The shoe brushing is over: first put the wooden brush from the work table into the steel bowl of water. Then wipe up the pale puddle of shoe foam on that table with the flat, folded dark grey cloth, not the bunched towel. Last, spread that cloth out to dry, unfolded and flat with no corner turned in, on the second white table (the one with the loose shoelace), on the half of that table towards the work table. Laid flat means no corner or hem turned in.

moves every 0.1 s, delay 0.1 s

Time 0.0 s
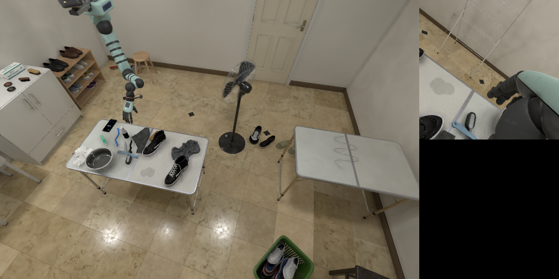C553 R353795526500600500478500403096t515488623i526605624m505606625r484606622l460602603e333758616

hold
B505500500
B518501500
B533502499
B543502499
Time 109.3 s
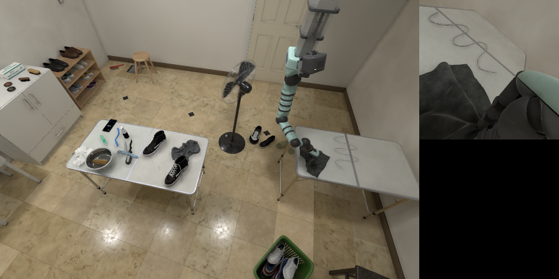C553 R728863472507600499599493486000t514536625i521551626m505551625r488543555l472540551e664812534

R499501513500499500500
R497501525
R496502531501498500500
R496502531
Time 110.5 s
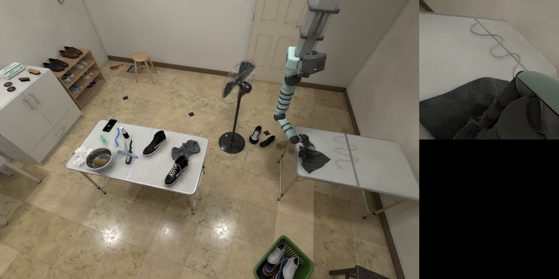C553 R731873494501600500600499507000t514535625i521551626m505550625r488543555l472540551e662814545

R512518502500491501500
R513517502500492500500
R513517503500492500500
R512516502500493500500
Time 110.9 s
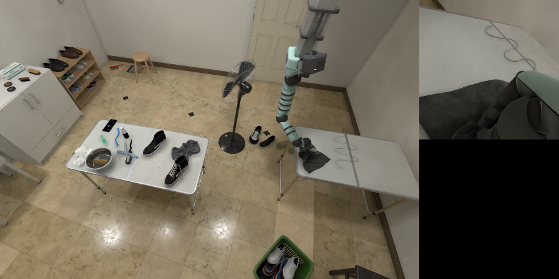C553 R735880495500600500598500519000t515535625i521551626m505550625r488543555l472540551e665813539

R508509501500495500500
hold
hold
hold
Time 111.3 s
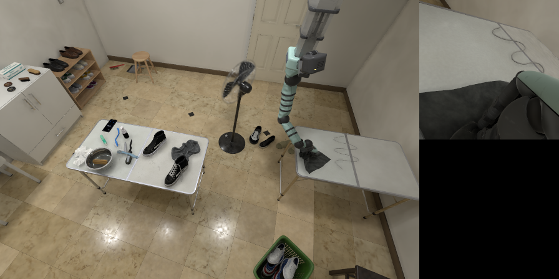C553 R739884495500600500596500527000t515535625i521551626m505550625r488543555l472540551e668812536

R500501500
hold
hold
hold
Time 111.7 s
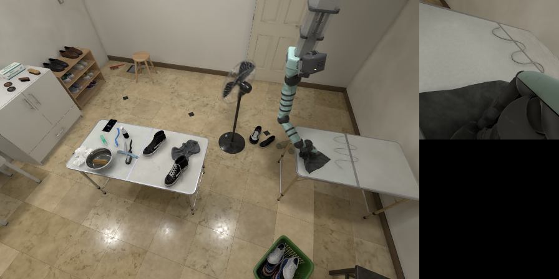C553 R739884495500600500596500526000t515535625i521551626m505550625r488543555l472540551e667812536

hold
hold
hold
Rt502516495i500494498m500498498r500499501l500500501
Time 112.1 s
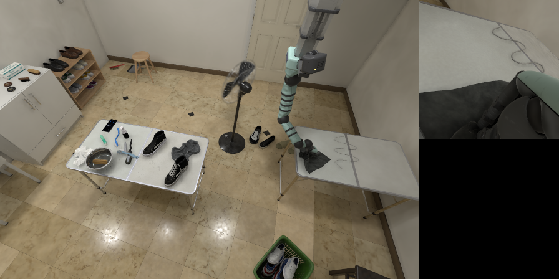C553 R739884495500600500596500526000t515535625i521551626m505550625r488543555l472540551e667812536

Rt501500499i501509501m500512501r500498505l500499504
Rt500484499i502522500m500520500r500499507l500499504
Rt500480499i502526499m500523500r500498509l501498506
Rt500478499m500517500l500498505
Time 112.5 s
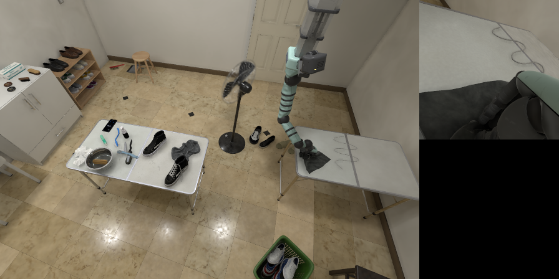C553 R739884495500600500596500526020t515529624i522563627m505565625r488542561l473539555e667812536

Rt500485499
Rt500495500
Rt500502500
Rt500504501
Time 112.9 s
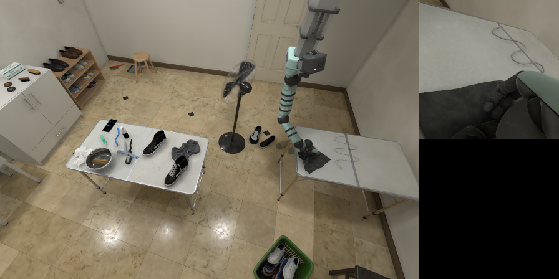C553 R739884495500600500596500526051t515512624i523578625m505577625r489540566l473537559e667812536

hold
hold
R500482500t500498500i500503500m500504500
R500465499500501499500t500494500i501506500m500507500
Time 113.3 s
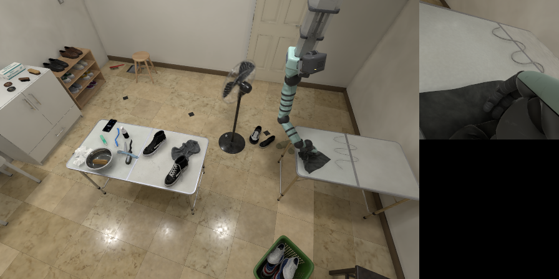C553 R739884495500600501596500526048t515515625i523578625m505577625r489540566l473537559e667812536

R499465496499504499500t500491500i501509500m500510500
R498472494500507500500t500489500i501510500m500510500
R497480490501511499500t500489500i501511500m500511500
R496486484500515499500t500491500i501509500m500508500
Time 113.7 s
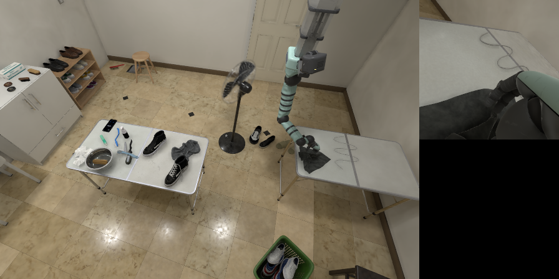C553 R738869493501600499598499518069t515505625i524589625m505589625r489540566l473537559e667812536

R495490484500517499500m500505500
R496490484499518498500
R496490483499517498500
R495490485499517499500
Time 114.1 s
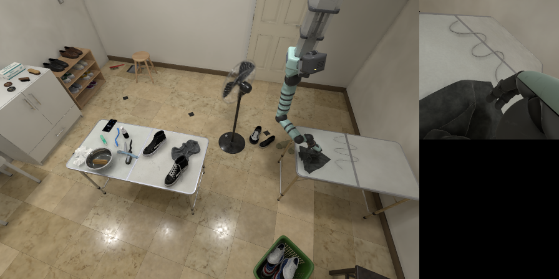C553 R736864486503600499600497492083t515498625i525596625m505596625r489540566l473537559e664813541

R496490483499517499500
R496490485499517498500
R496490484499517498500
R496490484499517498500
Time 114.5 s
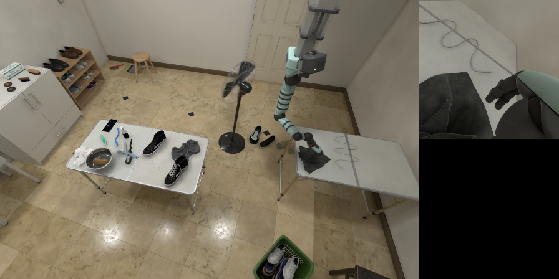C553 R735860478505600497594494467084t515497625i525596625m505596625r489540566l473537559e662814546

R497490483499517498500
R496490484499517499500
R496490484499517499500
R496490484499517498500
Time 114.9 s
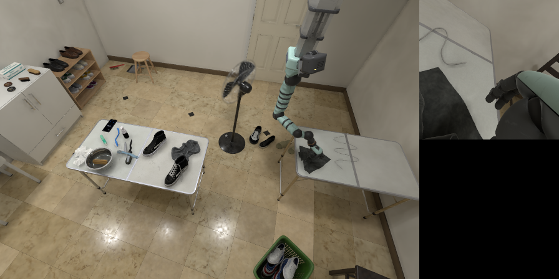C553 R733856471506600495582492444084t515497625i525596625m505596625r489540566l473537559e660814550

R495490484499517499500
R496490485499516499500
R498494491499510499500
R499498497
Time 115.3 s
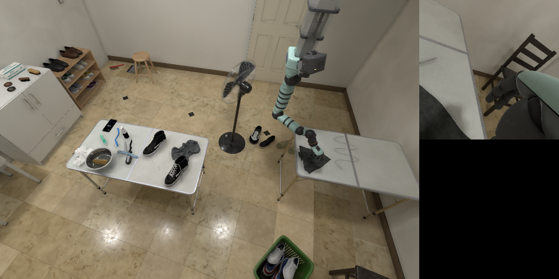C553 R731851464507599493566490426084t515497625i525596625m505596625r489540566l473537559e659814552

hold
hold
R513512501501501501500t500501500i500498500m500498500
R526524503503503503500t500504500i499494500m500495500
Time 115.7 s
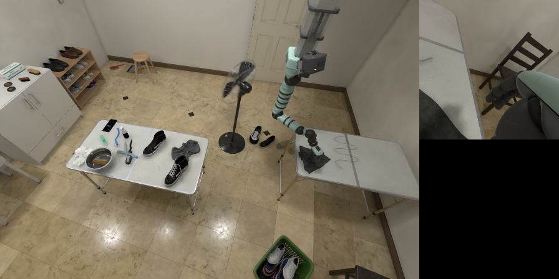C553 R732852464507599492565490425083t515497625i525596625m505596625r489540566l473537559e659814553

R532527503503503503500t500507500i499491500m500491500
R530527503503502503500t500510500i499490500m500490500
R529528503503502503500t500510500i499495500m500490500
R529528503502503502500t500509500i499495500m500495500
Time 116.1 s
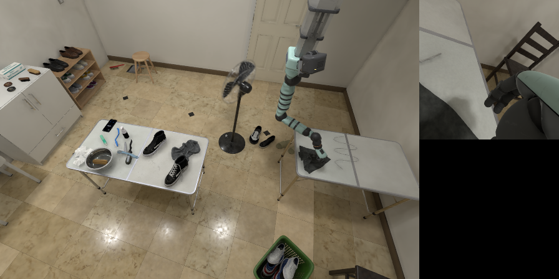C553 R745864466502600498562497422064t515506625i524585625m505585625r489540566l473537559e665813546

R521533505502502501500t500503500i500495500m500496500
R512537507501501501500t500503500
R505533506t500502500i500498500m500497500
R502526503t500499500m500499500
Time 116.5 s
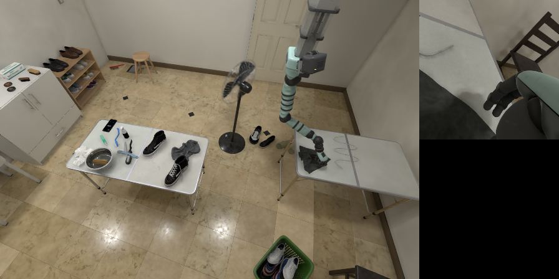C553 R753879468500600500560500420053t515512625i524580625m505580625r489540566l473537559e673812541

R500522500t500501500i500499500
R500519500i500500501m500501500
R500511501t500501500i500501500
Ri500501500
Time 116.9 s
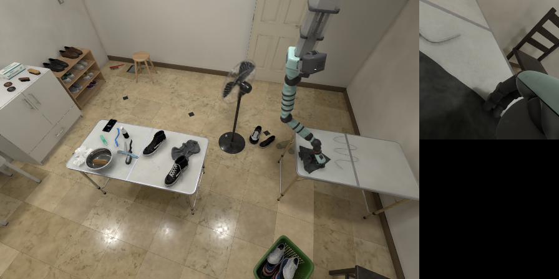C553 R753888468500600500560500420052t515513625i523580626m505579625r489540566l473537559e675812540

hold
hold
R507502501500496500500
R515502502500492500500
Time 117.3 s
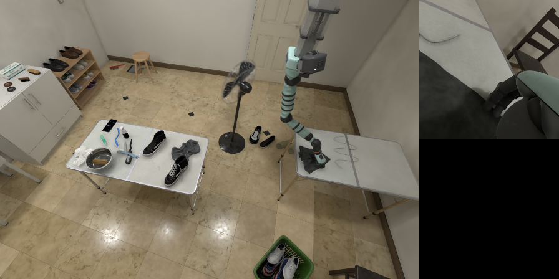C553 R753888468500600500561500421053t514513625i524580625m505580625r489540566l473537559e675812540

R519502502500490500500m500501501
R518502503501490500500
R517502504501489500500t502502499m500502500
R517502506500489500500t502502499m500502500
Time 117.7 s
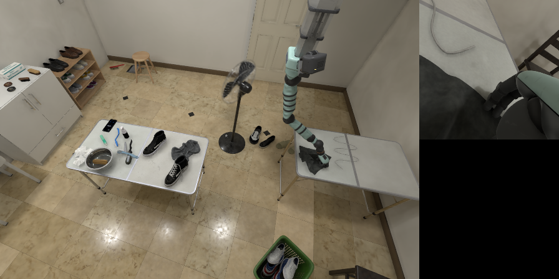C553 R761888469500600500572500430053t514512625i524580625m505580625r489540566l473537559e679811536

R517502508500489500500
R517502509500488500500
R515502510501487500500t500501500
R515502511501487500500
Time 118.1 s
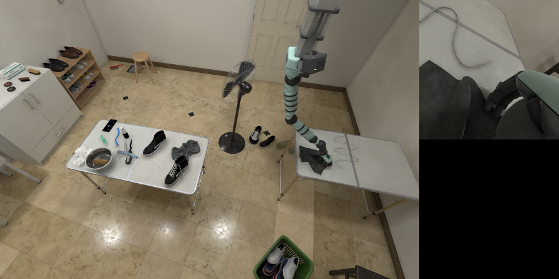C553 R769888472500600499583499444052t516514624i524581625m505581625r489540566l473537559e683809533

R514502512500488500500
R514502514500488500500t500501501i500500499
R512502516501489501500
R511502516501489501500
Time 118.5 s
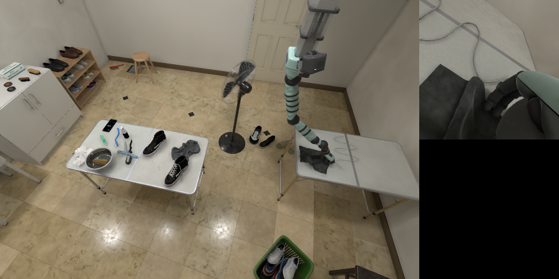C553 R775888477500600499591499460052t515514624i524580625m505581625r489540566l473537559e686807530

R510502517501489500500
R509502517501490500500i500500501
R509502517500490500500m500500501
R509502517500490500500
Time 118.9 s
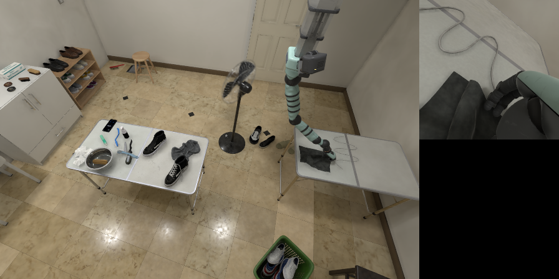C553 R780888483500600500597500474052t514514625i524581625m505581625r489540566l473537559e689806529

R505502511t501500500
hold
Rt502500500
hold
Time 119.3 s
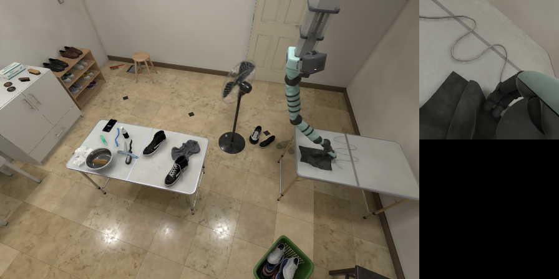C553 R782888487500600500598500481052t515513625i524580625m505580626r489540566l473537559e690806528

R499500502t501499500i500501500m500503500
R499487502t501495500i501505500m500507500
R498473501t500490500i501509500m500511500
R496468501t499490500i501509500
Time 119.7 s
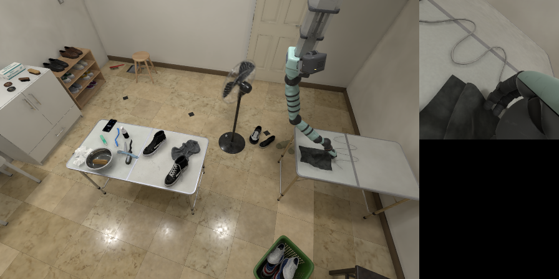C553 R782886487500600500598500481056t516512625i524582625m505583626r489540566l473537559e689806529

R493471504t499494500m500504500
R482480511
R471490518
R462498523500501500500
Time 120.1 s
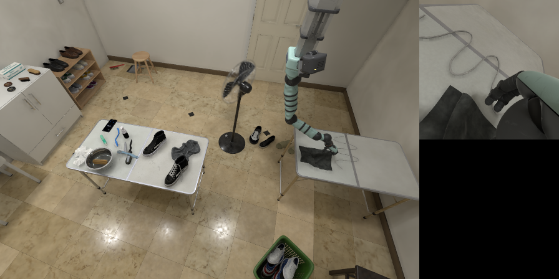C553 R777873490500600500598500480073t515503625i524591626m505591626r489540566l473537559e682809534

R460500525500502500500
R459500525
R459502525
R463511522501501501500
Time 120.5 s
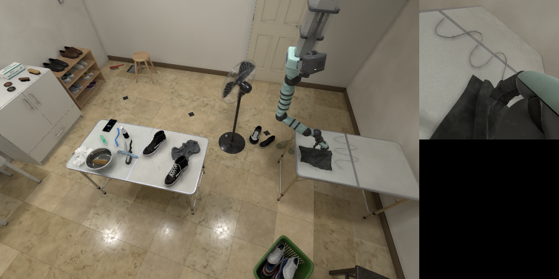C553 R759872501501600499598499479073t515503625i524591626m505591626r489540566l473537559e666813546

R469520519
R481524512
R491526506
R498525501
